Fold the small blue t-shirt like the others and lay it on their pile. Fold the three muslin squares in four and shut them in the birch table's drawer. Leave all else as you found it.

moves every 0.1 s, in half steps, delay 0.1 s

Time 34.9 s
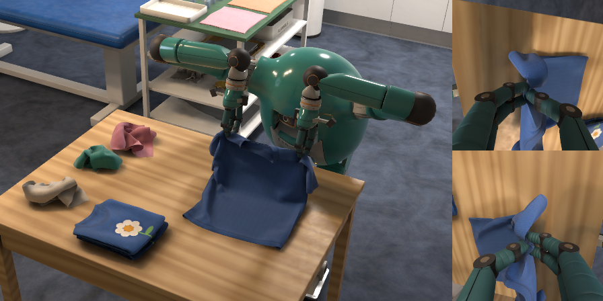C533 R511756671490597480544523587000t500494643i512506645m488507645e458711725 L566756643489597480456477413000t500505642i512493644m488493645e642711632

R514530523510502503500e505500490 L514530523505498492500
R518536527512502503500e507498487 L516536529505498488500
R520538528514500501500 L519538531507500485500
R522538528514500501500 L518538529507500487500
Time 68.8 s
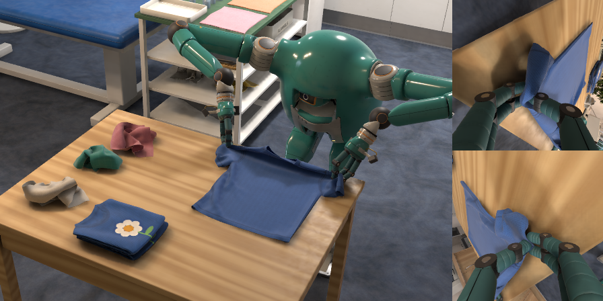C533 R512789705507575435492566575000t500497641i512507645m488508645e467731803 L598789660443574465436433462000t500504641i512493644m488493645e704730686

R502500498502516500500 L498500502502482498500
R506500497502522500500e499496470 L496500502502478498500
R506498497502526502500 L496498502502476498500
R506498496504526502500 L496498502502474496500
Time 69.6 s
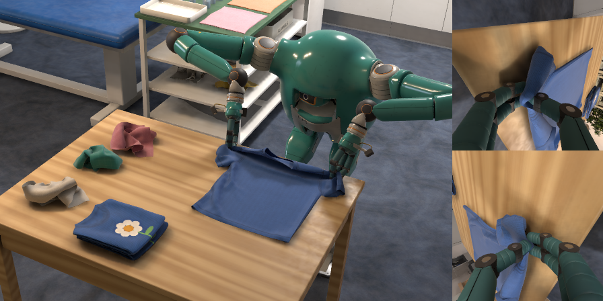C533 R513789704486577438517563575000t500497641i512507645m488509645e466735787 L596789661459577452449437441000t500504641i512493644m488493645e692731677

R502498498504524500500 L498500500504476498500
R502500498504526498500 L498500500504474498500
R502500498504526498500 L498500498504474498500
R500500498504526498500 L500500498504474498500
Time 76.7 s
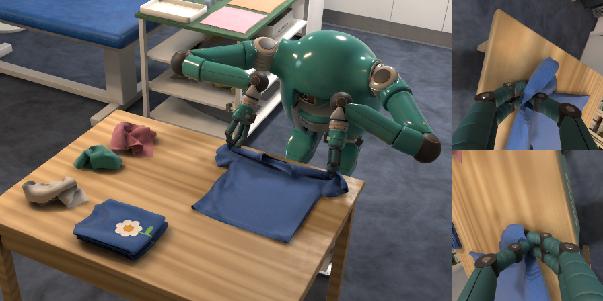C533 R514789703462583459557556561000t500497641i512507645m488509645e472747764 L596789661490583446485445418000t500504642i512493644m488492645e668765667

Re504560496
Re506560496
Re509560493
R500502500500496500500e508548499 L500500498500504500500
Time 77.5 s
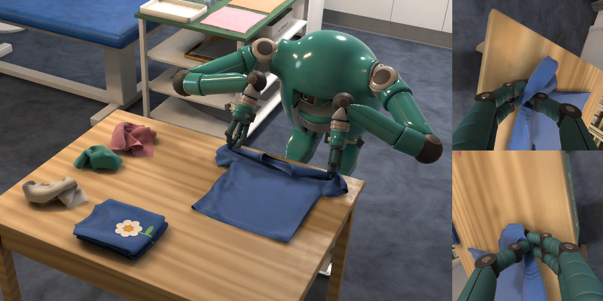C533 R514789703466582455551557565000t500497641i512507645m488509645e472762767 L596789661484583446477444420000t500504642i512493644m488492645e672766668

R498500502494468503500 L502500500496532502500
R498498500494468503500 L504498500496532502500
R498498500496468502500 L504498498494532503500
R496498502496468502500 L502498498494532503500
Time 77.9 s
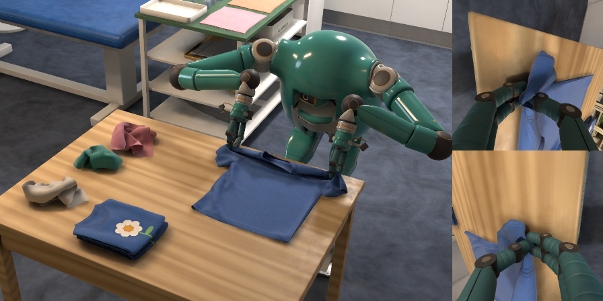C533 R514789703476580446534559573000t500497641i512507645m488509645e468760777 L596789660471581449461441429000t500504642i512493644m488492645e683763671

R496500502494468503500 L502498500496532504500
R498498502494468501500i500482490 L502498500496532504500
R498498500494468501500 L502498500494532503500
R496498500494468503500 L502496498494532504500
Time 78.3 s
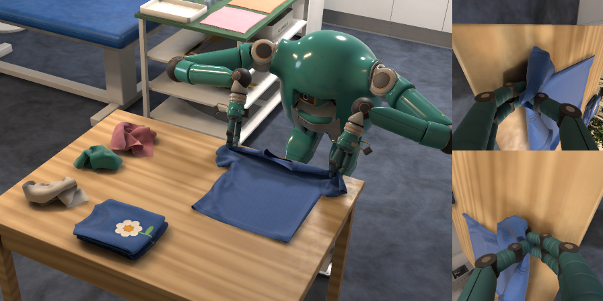C533 R514789704488578439517562577000t500497641i512507645m488509645e466757788 L596789660458579454448438441000t500504642i512493644m488492645e693760676

R496498500492470503500m500479490 L502496498495532506500
R496496502488472501500 L502498498493530509500
R496496502482474500500e498464568 L502498498489526515500m500519491
R494496503478476498500 L504496498488524519500
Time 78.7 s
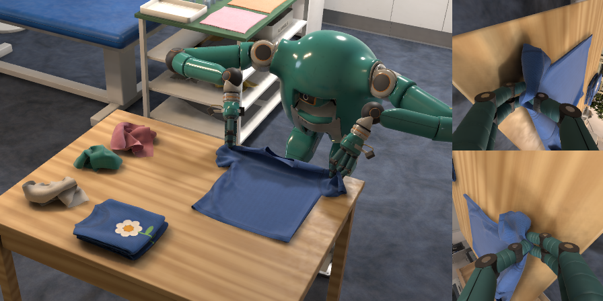C533 R513788703500574433500567574000t500497641i512506645m488508645e465752800 L596788660446574461440433456000t500504642i512493645m488492645e703755683

R494496504476476498500 L506494499488524519500
R494496504476478498500 L506494499488522519500
R494494503476478498500 L504494498488522521500m500519490e533440539
R494492503474482498500i500482490 L504494498488520523500
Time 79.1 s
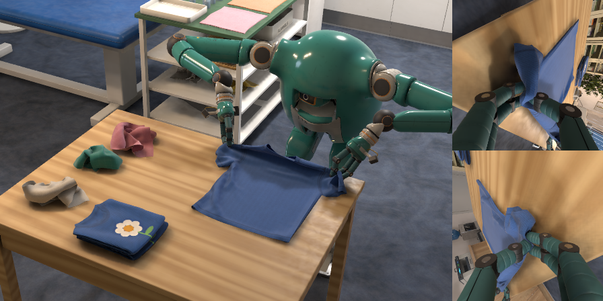C533 R513787704513562423490578562000t500497641i512506645m488508646e466743813 L597787660430562465444422471000t500504642i512493645m488493645e712745692

R494494504472488496500 L502496500488514527500
R495496506469490493500 L502496502488510529500
R499498506469490493500m500479489 L504494500488508529500
R501498506471492492500 L504494500488508529500
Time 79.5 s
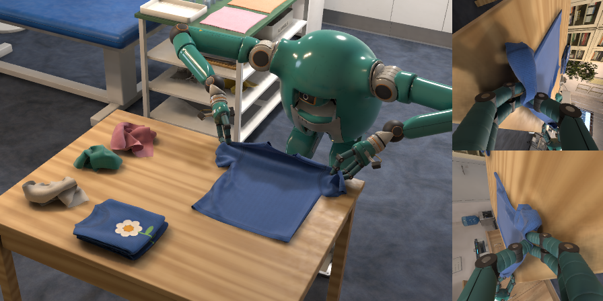C533 R512786704522547414489588546000t500498641i512506645m488508646e468739818 L597786660418547468456412482000t500504642i512493645m488493645e717747697

R498496504469492493500e506598548 L504494500486508529500
R496496504471494494500 L504494500488506527500
R496496504478496496500t500520488 L504496502492504521500
R498496502486496497500 L504498502493502515500
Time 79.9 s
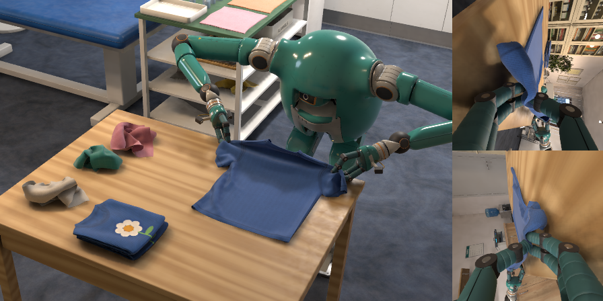C533 R512785704529525408493597524000t500498641i512506645m488508646e470758828 L597784660408526469476403492000t500504642i512493645m488493645e721761703

L502498502497502506500
R500500502i500481490
Rt500520487
L502500500
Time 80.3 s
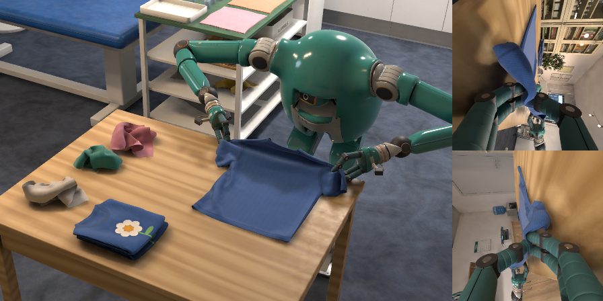C533 R512784704530521407494598520000t500498642i512507645m488509646e470760828 L597784660407521469480402493000t500504642i512493645m488493645e721762704

hold
hold
L500500500498500502500
R504500502498500500500 L498500502
R508500499496500500500e504526504 L496500504498502504500
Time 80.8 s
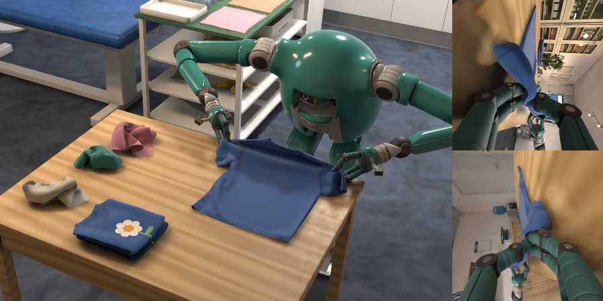C533 R513784704530521407494598520000t500498642i512507645m488509646e470761828 L597784660407521469480402493000t500504642i512493645m488493645e721764705

R508500499e506530501 L495500506497502506500
R508500497496498500500e504524500 L493500507497502508500
R510500497 L493500507497502508500
R510500499496500500500 L495500506
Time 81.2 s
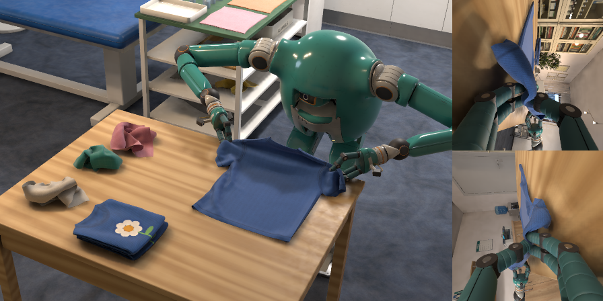C533 R514784704530519407494598518000t500498642i512507645m488509646e471767828 L596784661406516470485401495000t500504642i512493645m488493645e721769705

R508498499 L496500504498500504500
hold
hold
hold
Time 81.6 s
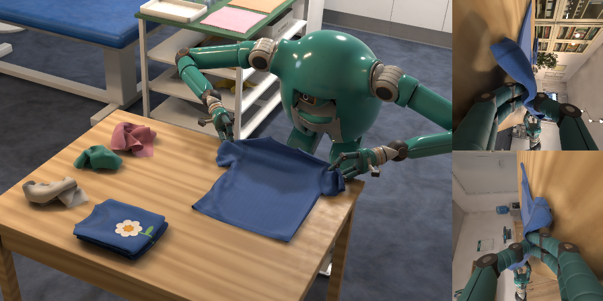C533 R515784704530518406494598516000t500498642i512507645m488509646e472769828 L595784662406514469487401496000t500504642i512493645m488493645e720772706

hold
L500498502
Rt500515491i500485492m500482491e502506502 Lt500482489i500517492m500517491
R500498502t500502499i500495498m500493497 L502496500500500498500t500488494i500512495m500512495
R500496502502498500500t500490503i500505500m500503500 L502496500500500496500t500501500i500500499m500501499
R500496502t500485504i500509501m500507501e498492500 L502496502t500511503i500493501m500493501
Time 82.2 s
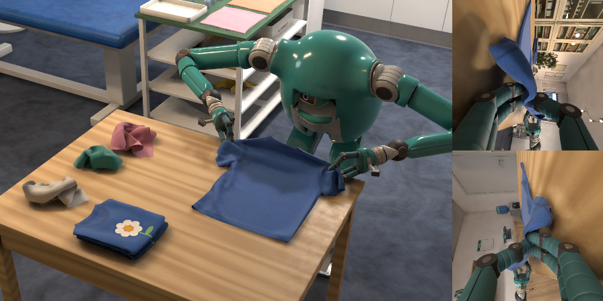C533 R515784704530518406494598517000t500497642i512507646m488509646e471768828 L595784662406515469486401496000t500505642i512493645m488493645e720770706

R498496502m500506501 L502496502502500498500t500512504i500492502m500492501
R498496504502500500500t500490502i500508501m500507501 L504496504502500496500t500514503i500490502m500489501
R499496508t500496500i500504500 L508496505502500496500t500507501i500494501m500494501
R494496521504500500500t500497500i500503500m500504500e504480524 L521496506502500496500i500496500m500496500
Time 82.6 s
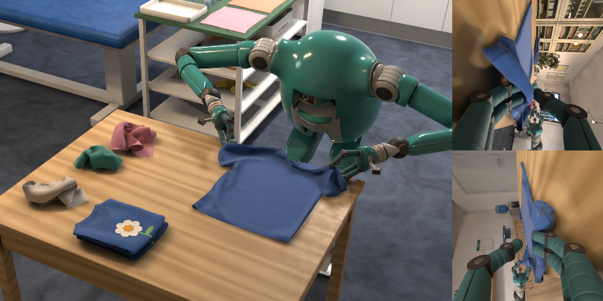C533 R515783705531519407494598518017t500482646i512517647m488516647e471767829 L596783663406517469483402495018t500518646i512484647m488483646e721767706

R489496531504500502500t500498500i500503500m500503500e509474533 L533494509501500494500t500502500i500497500m500498500
R485496537504500502500t500498500e509460539 L537496511501500494500m500498500
R485494537504502502500t500497500i500503500m500503500e509448537 L537496511501500494500t500503500i500497500m500497500
R488492527506502501500e506450526 L527492508503500492500t500502500m500498500
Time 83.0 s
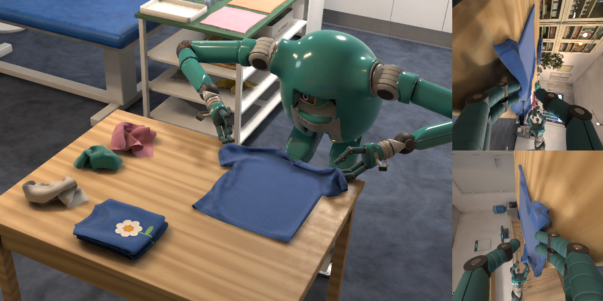C533 R513782711531522408493597521023t500479646i512520647m488519647e473758837 L603782664407522470479402494024t500521646i512480647m488480647e726754711

R495490514512504503500t500497500i500503500m500503500e501456508 L515490507505496488500t500503500i500497500m500497500
R498486504520508504500 L506486503508492481500
R500482500527510506500t500497500i500503500m500503500 L502482502512490477500t500503500i500497500m500497500e496452494
R500476500529512506500t500498500 L498478502512488473500e485450483
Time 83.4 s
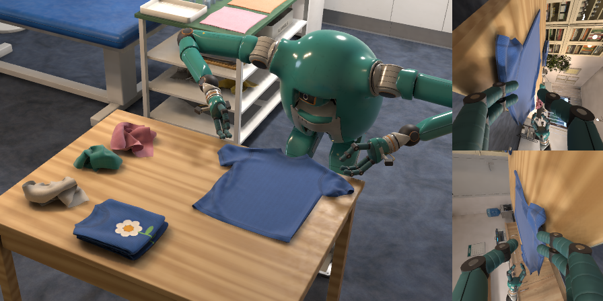C533 R512780714526534410492594533029t500476646i512523647m488522647e473747837 L606780666411533468469406488030t500524646i512477647m488477647e726744711

R500470500529514506500t500497500i500503500m500503500 L498472502512488471500t500502500i500497500m500497500
R502464500529512506500t500498500 L500466502512488473500m500498500
R502462498531512505500t500497500i500503500m500503500 L498464502512488473500t500503500i500497500m500497500
R502458496531512505500t500498500 L498458500512488473500t500502500i500498500m500498500
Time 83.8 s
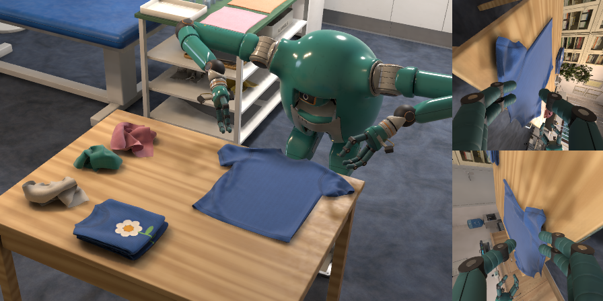C533 R512774714517553417492584553035t500473646i512526647m488525647e471737830 L606774666423553464452415476035t500526646i512474647m488474647e722736706

R502458498529512506500t500498500i500502500 L498456498512488473500t500502500i500498500m500498500
R502464500522510504500 L498464500510490477500
R500472498516506503500 L498474500507494483500
R500484498508504501500 L500486500503496492500
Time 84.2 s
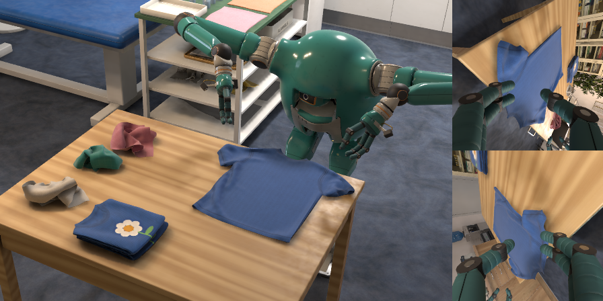C533 R512766714508569428493573568039t500471646i512528647m488527647e471728822 L606766666437569464441427465040t500529646i512472647m488472647e716730700

L500496500
R500500500500500500500
hold
hold
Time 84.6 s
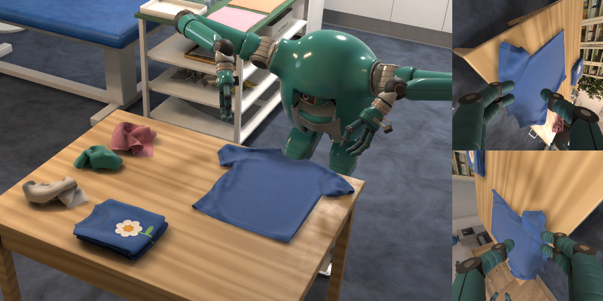C533 R512765714507571429494571570040t500471646i512528647m488527647e471727821 L606765666439571464439429464040t500529646i512472647m488472647e715729700

B501500500
B508501500
B522504501
B538507501
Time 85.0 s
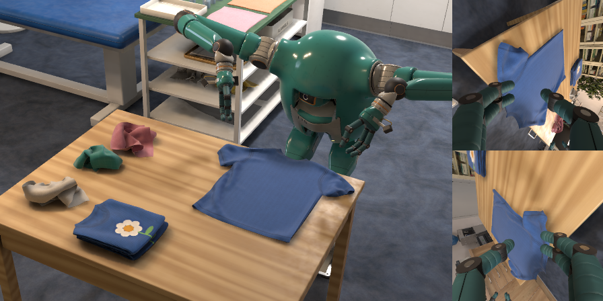C533 R511765713507570429494571570040t500471646i512528647m488527647e471727820 L606765665439570463439429464040t500529646i512472647m488472647e715729699

B549508501
B555509502
B555509502
B549508501
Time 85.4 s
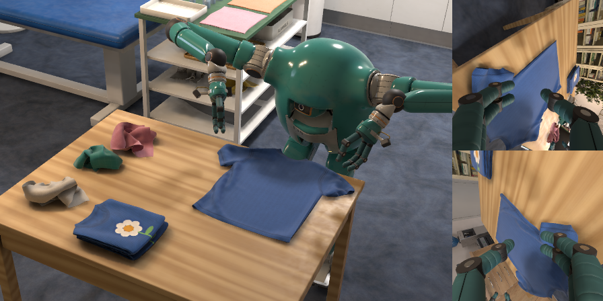C533 R504765688507570429493571570040t500471646i512528647m488527647e463727795 L599765641439570463440429464040t500529646i512472647m488472647e708729675

B538507501
B523504501
hold
hold
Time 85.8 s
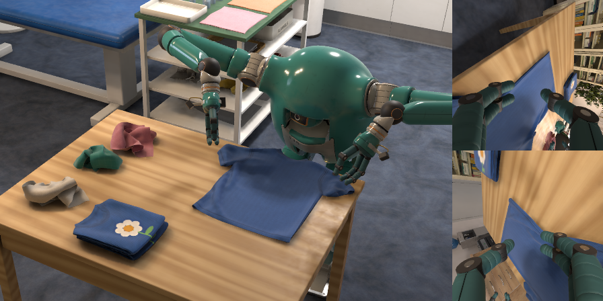C533 R501765676507571430493571570040t500471646i512528647m488527647e460727784 L595765629439571463440429463040t500529646i512472647m488472647e705729664

hold
hold
R500502498
hold
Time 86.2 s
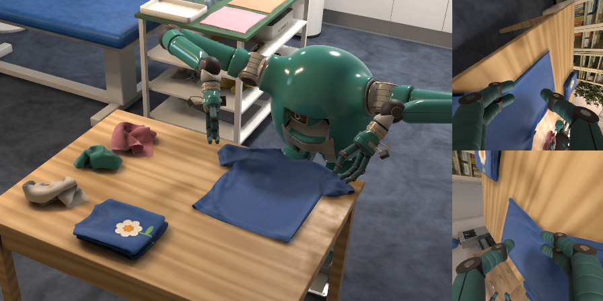C533 R501765677507570429493571570040t500471646i512528647m488527647e460727784 L596765630439570463440429464040t500529646i512472647m488472647e705729665

hold
hold
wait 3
L502502500
L504502498500500498500
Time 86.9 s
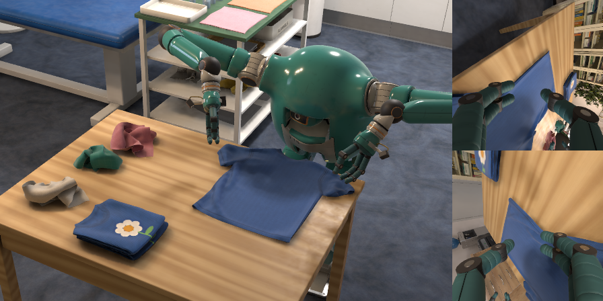C533 R501765678507570429493571570040t500471646i512528647m488527647e460727784 L596765630439570463440429464040t500529646i512472647m488472647e705729665

L504502498
L504502498500500498500
L506504497500502496500
L508506495e502512498
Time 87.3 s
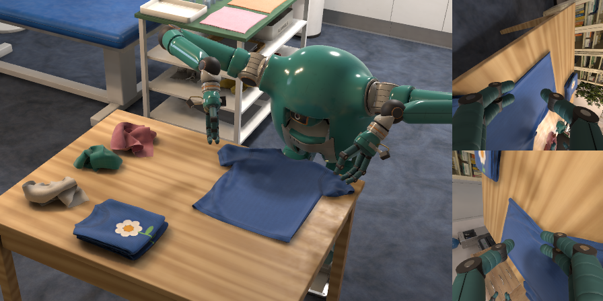C533 R501765678507570429493571570040t500471646i512528647m488527647e460727784 L597766630441571463438430464040t500529646i512472647m488472647e705729665

L508506495502500496500e502512496
L508506497502502496500e500512496
L508508497501502494500e500508496
L508508497501502494500e502510496
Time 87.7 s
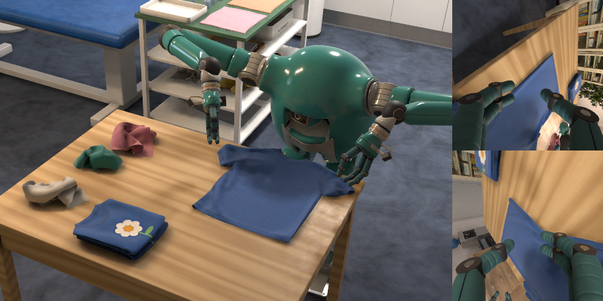C533 R501765678507570429493571570040t500471646i512528647m488527647e460727784 L598767629442573464436432464040t500529646i512472647m488472647e705732664

L508510497501504494500e499514494
L508510497501504494500e499514494
L506510497501504494500e499516492
L504510500501506494500e497512492
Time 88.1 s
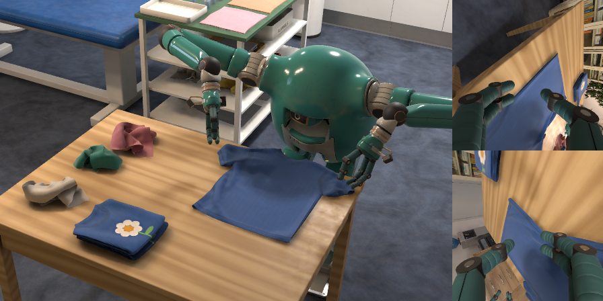C533 R501765678507570429493571570040t500471646i512528647m488527647e460727784 L600769628445576466432436465040t500529646i512472647m488472647e705735663

L502510500501508494500e499514492
L502512502503508494500e495512490
L502512504503508494500e493516489
L500512504503510492500e489512485
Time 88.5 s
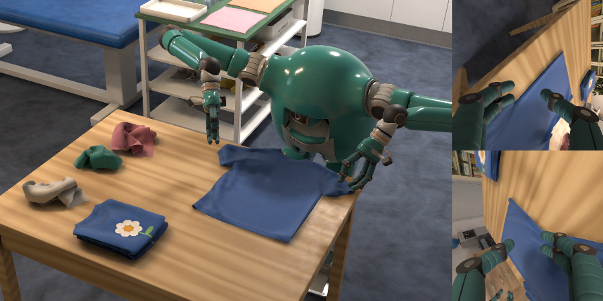C533 R501765678507570429493571570040t500471646i512528647m488527647e460727784 L601772629447580471427439468040t500529646i512472647m488472647e704738661

L497512506503512492500e489514483
L495510506503514492500e486514481
L495510508503514492500e486514481
L493508511503516492500e484508481
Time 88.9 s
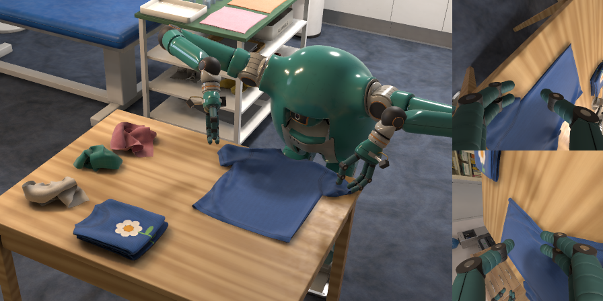C533 R501765678507570429493571570040t500471646i512528647m488527647e460727784 L600774630449583478421445474040t500529646i512472647m488472647e701741657

L493508511503518490500e484508479
L491508513503518490500e480506478
L489506513503518490500e476502476
L491506515503520490500e480500480
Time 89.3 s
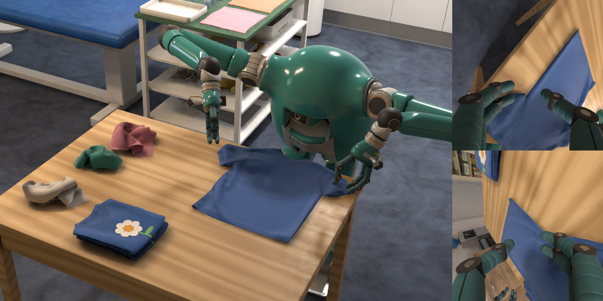C533 R501765678507570429493571570040t500471646i512528647m488527647e460727784 L599776633453587486414452483040t500529646i512472647m488472647e697742652

L491504515501520488500e476496478
L491502515501520488500e476494478
L491500515501522488500e474494478
L493500515501522488500e474490480
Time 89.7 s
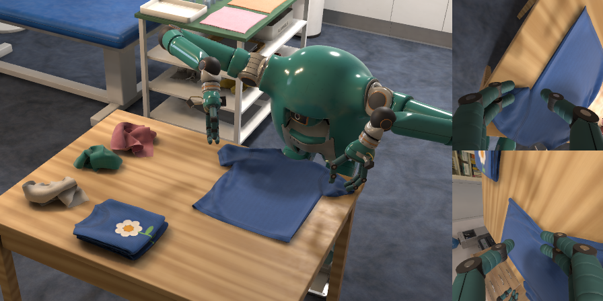C533 R501765678507570429493571570040t500471646i512528647m488527647e460727784 L597777636460591494409459496040t500529646i512472647m488472647e692741647

Re502496500 L495500514499520488500e474486482
L497498514499520486500e477482484
L499496514499520486500e475484484
L499494512499520486500e477480486
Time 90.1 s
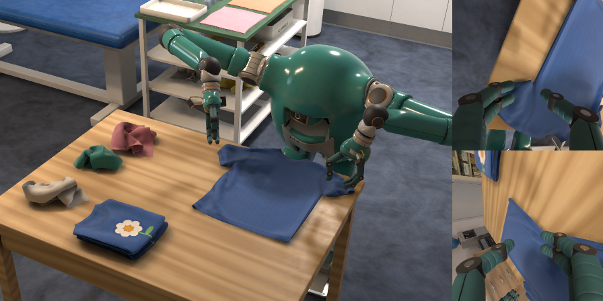C533 R501765678507571430493571570040t500471646i512528647m488527647e460726784 L596777639467594498406468509040t500529646i512472647m488472647e688739644

L499494512499520486500e477480486
L501492510499518486500e475476488
L503492508499516486500e477476490
L505492508497516488500e481478494
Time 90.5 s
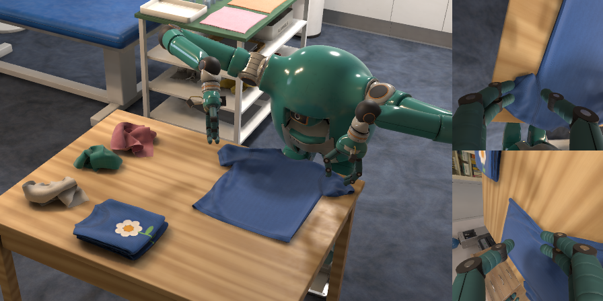C533 R501765678507571429493571570040t500471646i512528647m488527647e460727784 L596775642479598502405479524040t500529646i512472647m488472647e681733641

L507492507497516488500e484478495
L506492505497514488500e488476497
L506490503499512488500e486476497
L506490505499510488500e488478497
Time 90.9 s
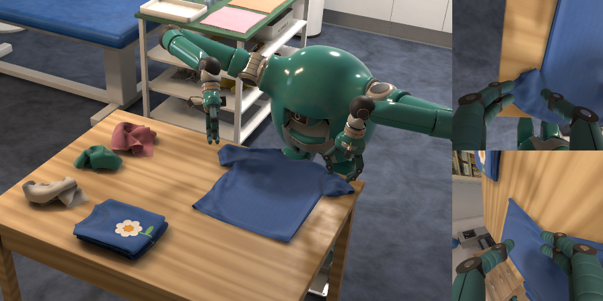C533 R501765678507570429493571570040t500471646i512528647m488527647e460727784 L598773643488599502407488535040t500529646i512472647m488472647e678728640

L506490503497510490500e490480499
L508492501497508492500e494480503
L506492501499508492500e492482501
L506492501499506492500e492488499
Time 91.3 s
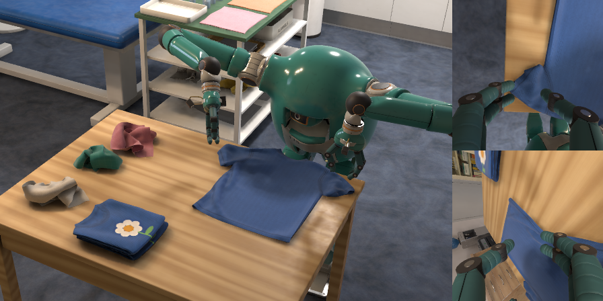C533 R501765678507570429493571570040t500471646i512528647m488527647e460727784 L600772644495600501409495541040t500529646i512472647m488472647e676723640

L504494502497506494500e494488501
L504496502498504496500
L504496502500502496500
L502498500500502496500
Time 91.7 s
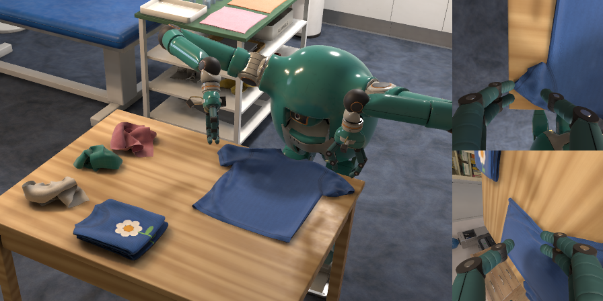C533 R501765678507570429493571570040t500471646i512528647m488527647e460727784 L601770644499600500410499545040t500529646i512472647m488472647e675722640

L500498500
hold
hold
hold
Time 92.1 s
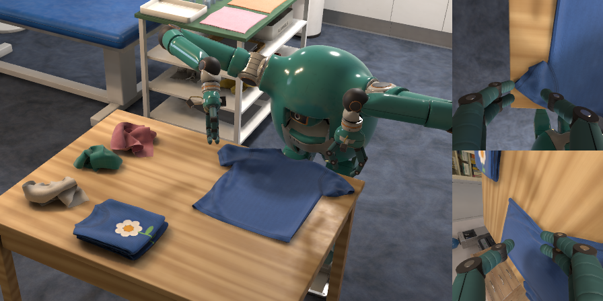C533 R501765678507570429493571570040t500471646i512528647m488527647e460727784 L601770645500600500411500545040t500529646i512472647m488472647e675722640

hold
R498500500
R496502500
R496502502502500502500
R494502503
R492502503502500504500
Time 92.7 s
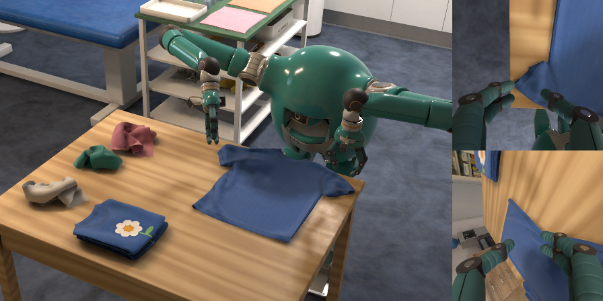C533 R501766678507571430493570571040t500471646i512528647m488527647e460727785 L601770645500600500411500545040t500529646i512472647m488472647e675722640

R490504503504500504500
R488506505504498504500e496510500
R488506505504498504500e496514500
R488506505504498504500e496512500
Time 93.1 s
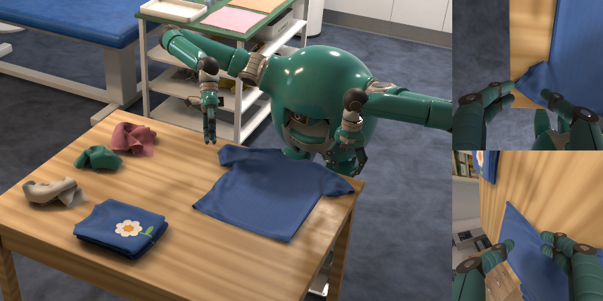C533 R498766679505573432491568572040t500471646i512528647m488527647e460728785 L601770645500600500411500545040t500529646i512472647m488472647e675722640

R489508507506498505500e496510500
R488506505506496505500e496510498
R489510507506496503500e498510498
R491510507506496503500e496512498
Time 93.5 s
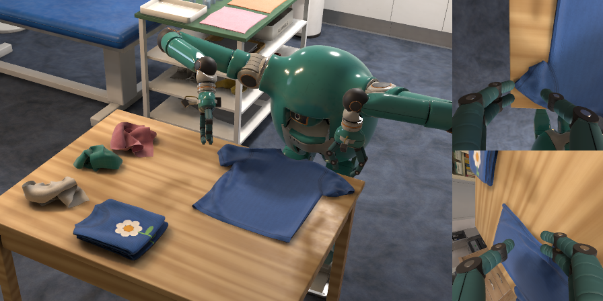C533 R495768680504576435486565575040t500471646i512528647m488527647e459731785 L601770645500600500411500545040t500529646i512472647m488472647e675722640

R493510507508494505500e495510492
R492508505508492505500e495510492
R494510504508492503500e495512490
R497512506510490503500e495512486
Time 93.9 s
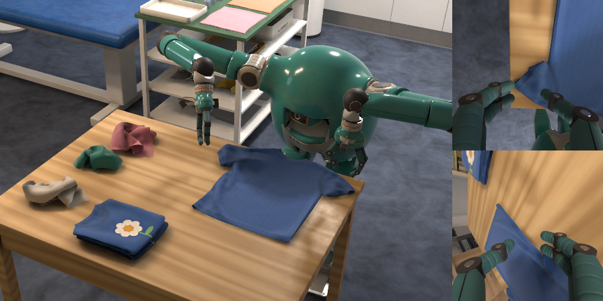C533 R493770682504580440481560578040t500471646i512528647m488527647e457734783 L601770644500600500411500545040t500529646i512472647m488472647e675722640

R499510506510488505500e495510486
R501510506510486505500e495512484
R504510506510486505500e494508482
R506508505512484505500e492508481
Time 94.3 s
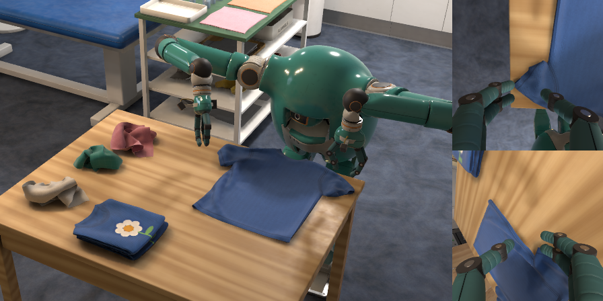C533 R493772683507584447472553580040t500471646i512528647m488527647e456736780 L601770645500600500411500545040t500529646i512472647m488472647e675722640

R508508505512482505500e494506476
R508508503512482505500e494502476
R510506505512482505500e494502476
R513504507512480505500e496500474
